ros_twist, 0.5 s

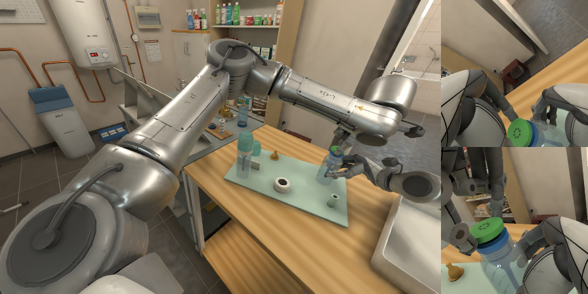R 723 62 79, -13 80 -58, 99 17 2, 49, tips 13 18 134, 25 83 135, 7 84 135, -11 80 131. L 725 63 168, -3 21 -98, -99 -11 0, 23, tips 14 -21 134, 16 -74 136, 7 -47 71, -11 -46 64. Base. Camera 123 57 500, 61 54 -58, 66 -75 0

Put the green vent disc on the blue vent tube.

right_twist: {linear: {x: 0.000, y: 0.000, z: 0.000}, angular: {x: 0.00, y: 0.00, z: 0.00}}
right_gripper: {position: 0.034}
right_thumb: {thumb_x: 0.000, thumb_y: 0.000, thumb_z: 0.000}
right_index: {index_x: 0.000, index_y: 0.000, index_z: 0.000}
right_middle: {middle_x: 0.000, middle_y: 0.000, middle_z: 0.000}
right_ring: {ring_x: 0.000, ring_y: 0.000, ring_z: 0.000}
left_twist: {linear: {x: 0.000, y: 0.000, z: -0.015}, angular: {x: 0.00, y: 0.00, z: 0.00}}
left_gripper: {position: 0.008}
left_thumb: {thumb_x: 0.000, thumb_y: -0.002, thumb_z: 0.000}
left_index: {index_x: 0.001, index_y: 0.003, index_z: 0.000}
left_middle: {middle_x: 0.000, middle_y: 0.000, middle_z: 0.002}
left_ring: {ring_x: 0.000, ring_y: 0.000, ring_z: 0.000}
cmd_vel: {linear: {x: 0.000, y: 0.000}, angular: {z: 0.000}}
